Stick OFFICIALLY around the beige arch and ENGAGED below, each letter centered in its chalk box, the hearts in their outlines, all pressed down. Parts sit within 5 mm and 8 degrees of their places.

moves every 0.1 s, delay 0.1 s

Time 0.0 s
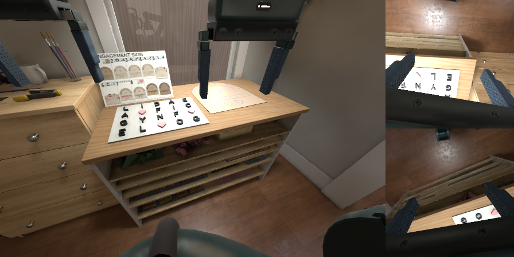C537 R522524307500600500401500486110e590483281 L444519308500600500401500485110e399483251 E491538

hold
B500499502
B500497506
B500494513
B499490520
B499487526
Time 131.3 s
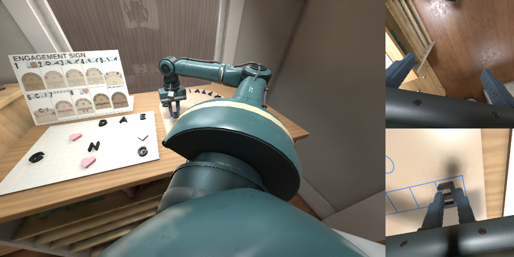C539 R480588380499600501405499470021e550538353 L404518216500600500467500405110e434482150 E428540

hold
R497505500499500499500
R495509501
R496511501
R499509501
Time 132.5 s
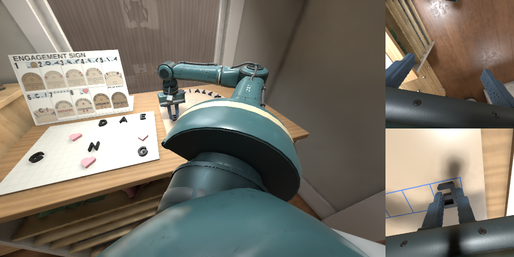C539 R479593381500600500405500470021e549538354 L404518216500600500467500405110e434482150 E428540

R500500500500500500510
R500500500500500500507
hold
hold
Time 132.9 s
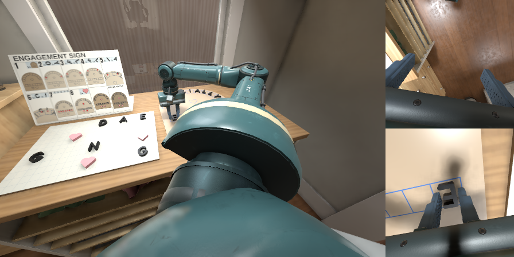C539 R479593381500600500405500470028e549538354 L404518216500600500467500405110e434482150 E428540

hold
R500496500
R501491500
R505492501499500500500
R510497503
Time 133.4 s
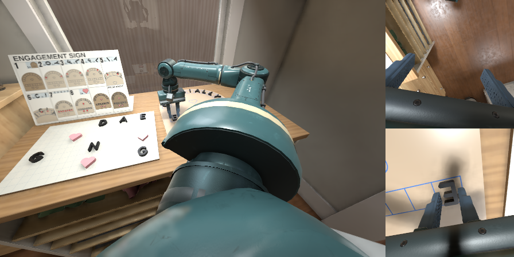C539 R479590381500600500405500470028e549538354 L404518216500600500467500405110e434482150 E428540

R508501503
R503503501
R501505500
R501507500
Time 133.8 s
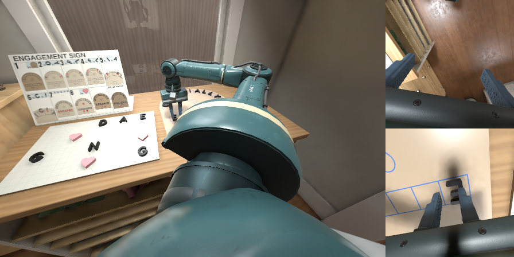C539 R482591382500600499405500470028e551538353 L404518216500600500467500405110e434482150 E428540

R500507500
R501506500
R501497500
R501486500
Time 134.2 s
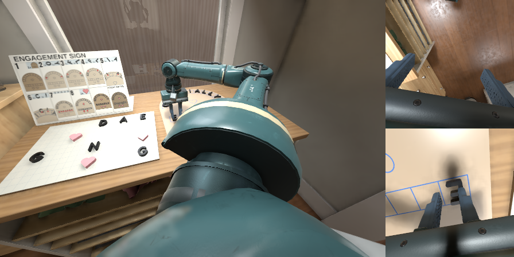C539 R482591382499600500405499470029e551538353 L404518216500600500467500405110e434482150 E428540

R499484500
hold
R500499500
hold
